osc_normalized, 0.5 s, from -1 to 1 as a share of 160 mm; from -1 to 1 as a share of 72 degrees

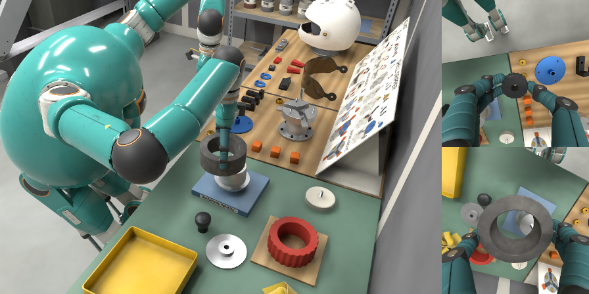R 440 -153 198, 0 1 -100, -17 99 1, 111, tips 0 -64 147, 12 63 147, -12 64 147. L 352 117 177, 0 1 -100, 45 89 1, 34, tips 0 26 145, 12 -25 146, -12 -25 146. Base. Camera 529 -891 800, -10 77 -63, 99 16 4

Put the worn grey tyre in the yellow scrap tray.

[-0.328, -0.699, -0.015, 0.000, 0.000, 0.000, -0.52, 0.000, 0.000, 0.000, 0.000, 0.000, 0.000, 0.000, 0.000, 0.000, 0.000, 0.000, 0.000, 0.000, 0.000, 0.000, 0.69, 0.000, 0.000, 0.000, 0.000, 0.000, 0.000, 0.000, 0.000, 0.000, 0.000, 0.000, 0.000]
